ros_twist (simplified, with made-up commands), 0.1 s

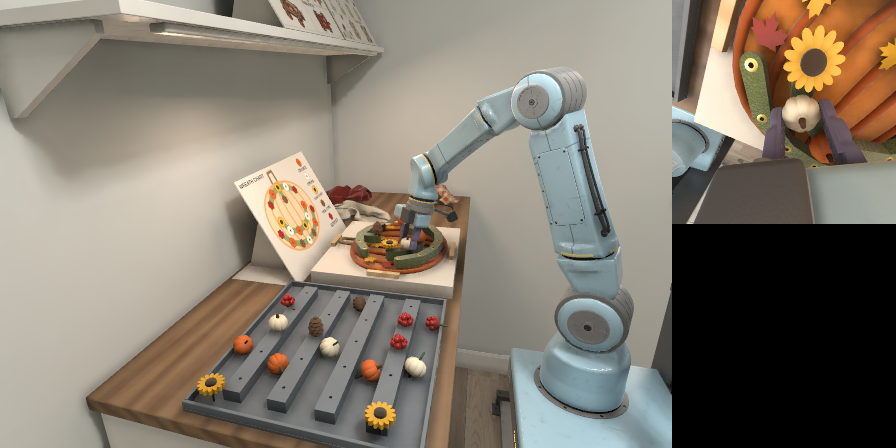R 430 -195 945, 17 14 -98, 68 -73 2, 34. Base. Camera 291 802 1363, 30 -89 -34, -95 -31 -4

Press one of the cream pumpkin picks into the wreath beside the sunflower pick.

twist: {linear: {x: 0.000, y: 0.000, z: 0.059}, angular: {x: 0.00, y: 0.00, z: 0.00}}
gripper: {position: 0.000}
cmd_vel: {linear: {x: 0.000, y: 0.000}, angular: {z: 0.00}}
